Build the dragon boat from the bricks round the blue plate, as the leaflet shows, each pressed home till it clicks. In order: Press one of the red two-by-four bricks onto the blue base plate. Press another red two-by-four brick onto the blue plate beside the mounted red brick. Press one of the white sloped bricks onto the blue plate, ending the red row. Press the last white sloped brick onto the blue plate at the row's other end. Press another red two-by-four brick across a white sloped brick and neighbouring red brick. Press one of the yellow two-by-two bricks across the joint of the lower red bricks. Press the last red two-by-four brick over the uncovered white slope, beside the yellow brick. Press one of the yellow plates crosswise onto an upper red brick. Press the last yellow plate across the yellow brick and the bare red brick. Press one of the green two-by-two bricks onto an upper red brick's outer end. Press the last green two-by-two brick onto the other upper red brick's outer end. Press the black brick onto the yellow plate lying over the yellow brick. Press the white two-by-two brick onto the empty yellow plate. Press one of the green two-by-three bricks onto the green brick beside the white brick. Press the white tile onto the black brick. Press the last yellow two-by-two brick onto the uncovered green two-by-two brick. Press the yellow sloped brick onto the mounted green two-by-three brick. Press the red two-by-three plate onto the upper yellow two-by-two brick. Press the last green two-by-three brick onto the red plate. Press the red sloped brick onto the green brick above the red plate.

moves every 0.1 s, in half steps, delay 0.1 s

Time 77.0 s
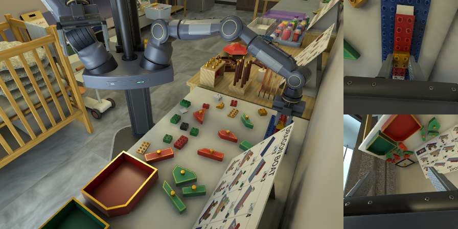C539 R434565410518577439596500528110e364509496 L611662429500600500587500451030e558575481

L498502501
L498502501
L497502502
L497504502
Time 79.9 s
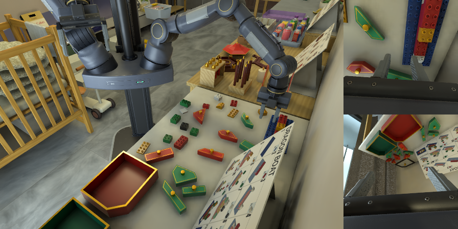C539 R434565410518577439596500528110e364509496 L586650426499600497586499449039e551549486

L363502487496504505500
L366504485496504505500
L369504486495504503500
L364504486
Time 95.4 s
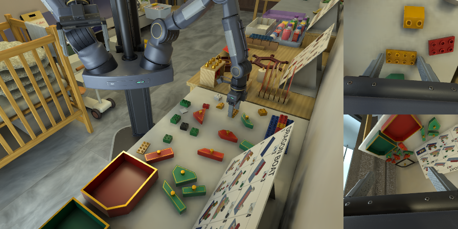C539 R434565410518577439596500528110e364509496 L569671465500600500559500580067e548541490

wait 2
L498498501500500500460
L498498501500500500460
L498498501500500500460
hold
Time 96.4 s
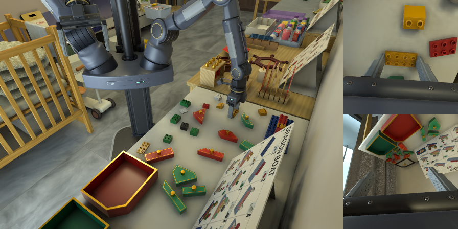C539 R434565410518577439596500528110e364509496 L569672465500600500559500580063e548541490

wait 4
L498474501
L498448501500504500500
L502430499500520500500
L512424492500538500500
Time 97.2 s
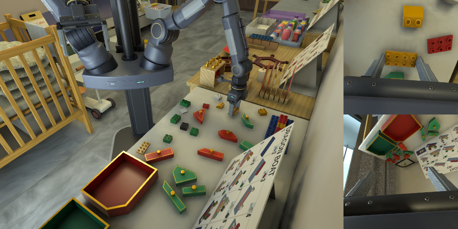C539 R434565410518577439596500528110e364509496 L569665465500600500562500579063e545535494

L538438478500550500500
L561460465500558500500
L572480457500562500500
L575492453500566500500
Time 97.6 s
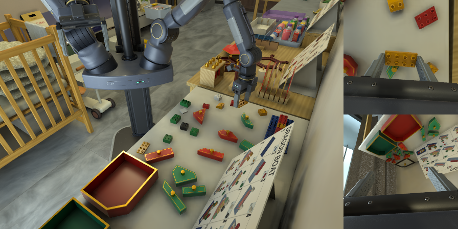C539 R434565410518577439596500528110e364509496 L579653459500600500587500549063e548536498

L573498454499566498500
L576498455499566498500
L576498455499566498500
L576498452499566498500
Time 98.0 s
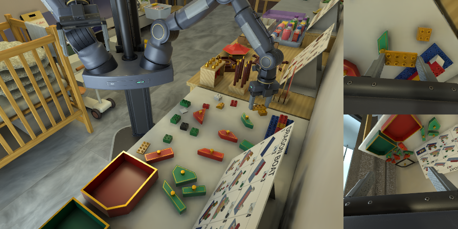C539 R434565410518577439596500528110e364509496 L595653449499600500600501501063e555548495

L580502450499564498500
L576506452499558498500
L556516468499540498500
L533522481499524498500
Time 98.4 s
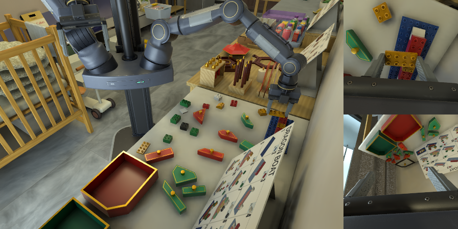C539 R435565410518577439596500528110e364509496 L611655438499600500591501458063e560567488

L514514493499512498500
hold
hold
hold
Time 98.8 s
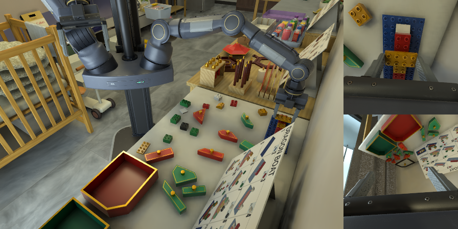C539 R434565410518577439596500528110e364509496 L615657436500600500587500451063e561572487

L497498499
L497500499
L498502501
L498502501
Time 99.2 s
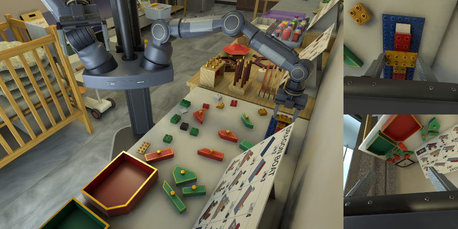C539 R434565410518577439596500528110e364509496 L615658436500600500587500451063e561572487

L498504501
L498504501
L498502501
L498500501
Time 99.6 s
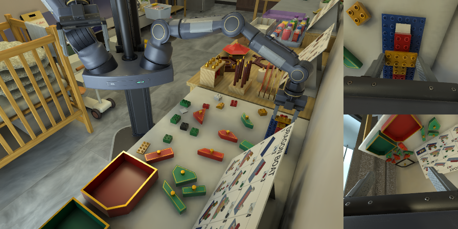C539 R434565410518577439596500528110e364509496 L615659436500600500587500451063e561573486

L498502501
L499504503
L497508502
L497514502
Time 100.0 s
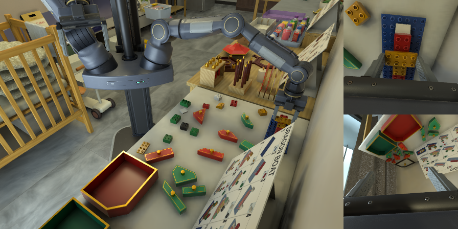C539 R434565410518577439596500528110e364509496 L615660436500600500587500451063e561574486

L497518502
L497520502
hold
hold
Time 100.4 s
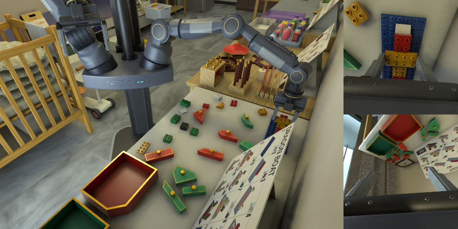C539 R434565410518577439596500528110e364509496 L615661436500600500587500451063e561575486

hold
L497508502
L497500502500500500513
L497498502
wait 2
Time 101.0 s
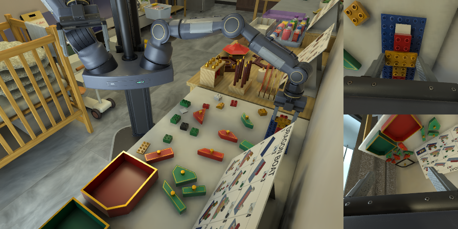C539 R435565410518577439596500528110e364509496 L615661436500600500587500451063e561574486

hold
L499496503
hold
hold
hold
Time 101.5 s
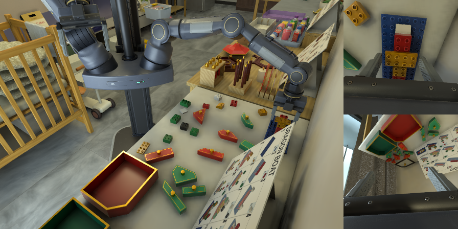C539 R434565410518577439596500528110e364509496 L615661436500600500587500451076e561574486

L498476501
L496454501
L483438499500506500500
L466436496500514500495
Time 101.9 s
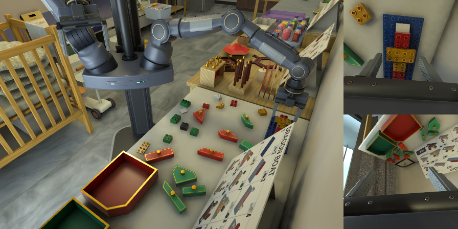C539 R434565410518577439596500528110e364509496 L613653436500600500586500449076e560567487

L438456490500520500500e486436519
L409480486500524500500
L388498483500528500500
L380502481500530500500
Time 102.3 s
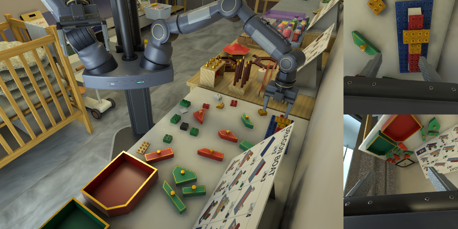C539 R434565410518577439596500528110e364509496 L596647433501600500576499435071e555552491

L377504480501534502500
L374506480501536502500
L378506482500536500500
L373506481500538500500
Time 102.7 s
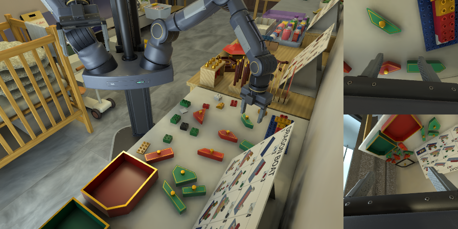C539 R434565410518577439596500528110e364509496 L569649428500600500556500417071e549544489

L377504480500536500500
L374506480501538502500e476490475
L377504480501538502500e477496472
L374506480500538500500
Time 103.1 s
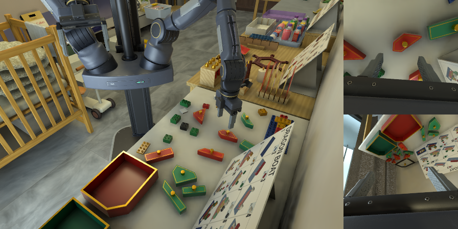C539 R434565410518577439596500528110e364509496 L542650424500600500530500405071e543540483

L377506480500538500500
L377506480500538500500
L379506479500536500500
L376504479498536501500
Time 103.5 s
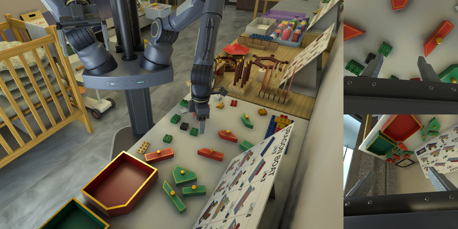C539 R434565410518577439596500528110e364509496 L515652419501600500502500400071e534540474

L377504480498534501500
L375506481501534502500
L379506479500534500500
L379506479500532500500e444526448
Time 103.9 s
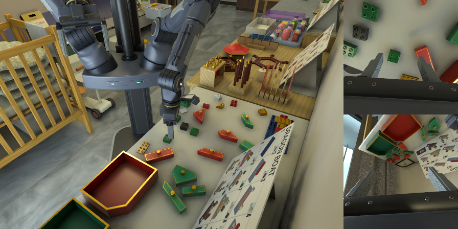C539 R434565410518577439596500528110e364509496 L489653415500600500476500403071e523543463

L390504482500526500500e449528455
L407504487500520500500
L431502490498514501500
L455502494498508501500
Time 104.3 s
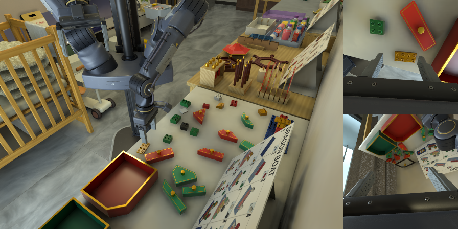C539 R434565410518577439596500528110e364509496 L468655412501600500461500408071e512548455

L480500499
hold
hold
hold
hold
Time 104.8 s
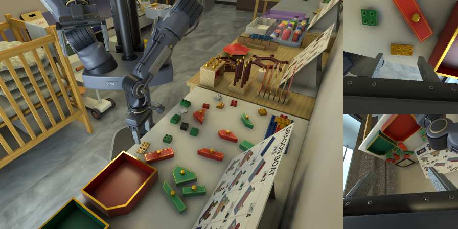C539 R434565410518577439596500528110e364509496 L466655411500600500460500408071e511549455

hold
L503500501
hold
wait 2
L494520502
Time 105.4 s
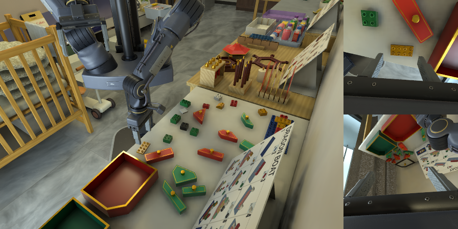C539 R434565410518577439596500528110e364509496 L466655411500600500460500408071e511549455

L488542500500498500500
L489560502
L494564502
L498552501
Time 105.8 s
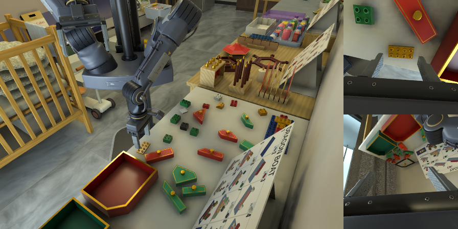C539 R434565410518577439596500528110e364509496 L464665411500600500461500408071e508556450

L498536501
L499516503
L499504503
hold
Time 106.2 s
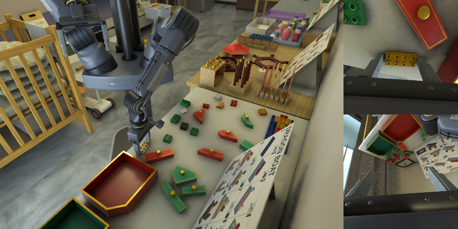C539 R434565410518577439596500528110e364509496 L464672411500600500461500408071e507559449

L501498502500500500460
L501498502500500500460
L501498502500500500460
hold
L498498501500500500490
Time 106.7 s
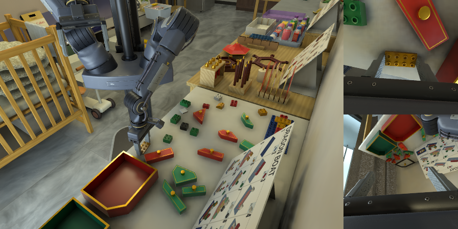C539 R434565410518577439596500528110e364509496 L464672411500600500461500408063e507559449

L498498501500500500490
L499500503500500500490
hold
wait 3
L501478502
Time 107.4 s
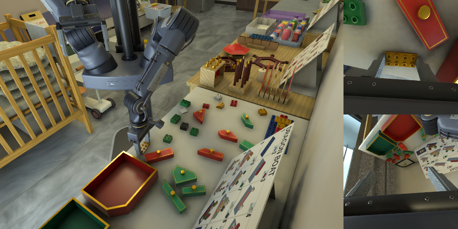C539 R434565410518577439596500528110e364509496 L464672411500600500461500408063e507559449

L501454502
L506432501500494500500
L517424503500486500500
L545434506500480500500
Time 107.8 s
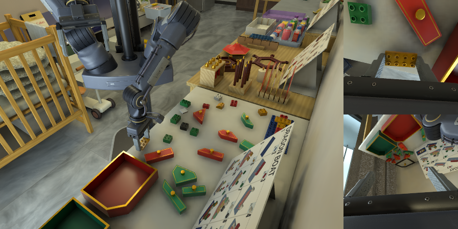C539 R434565410518577439596500528110e364509496 L465661411500600500464500407063e509550453

L577454512500476500500
L607476513500472500500
L617492514500470500500e567488540
L624498514500466500500
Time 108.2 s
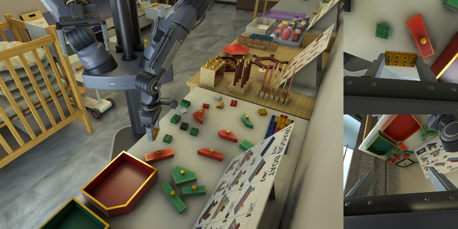C539 R434565410518577439596500528110e364509496 L483653413500600500482500402063e522544462

L625498516500464500500
L622498515500464500500
L622498515502464499500
L624498514502464499500
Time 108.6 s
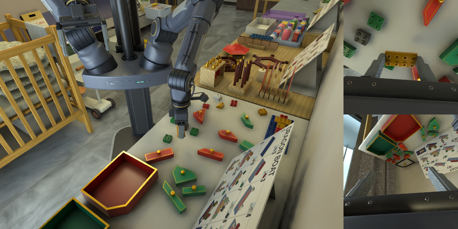C539 R434565410518577439596500528110e364509496 L510653416500600500509500400063e533542472

L621498514500464500500
L621498516499462498500
L624498517499462498500
L620498515499464498500
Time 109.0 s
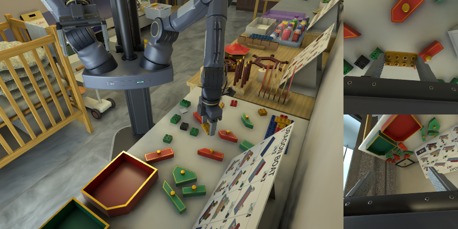C539 R434565410518577439596500528110e364509496 L537653419500600500537500407063e542543479

L622498515500462500500
L621498514500464500500
L621496514499464498500
L622496515499464498500e533540514
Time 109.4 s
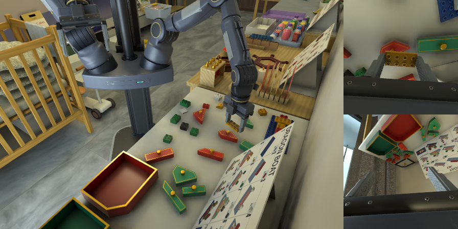C539 R434565410518577439596500528110e364509496 L564652421500600500561500421063e548548483

L622498515500466500500
L622498515500468500500
L617498514499470498500
L607502513499474498500
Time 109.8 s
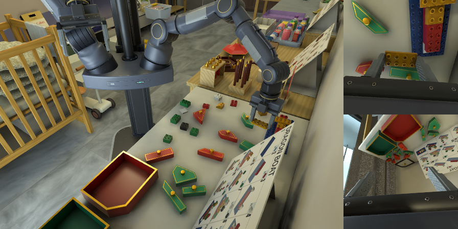C539 R435565410518577439596500528110e364510496 L591652424499600500579501439063e555560483

L589508511499478498500
L559516506501486497500
L531520504501492497500
L509512503
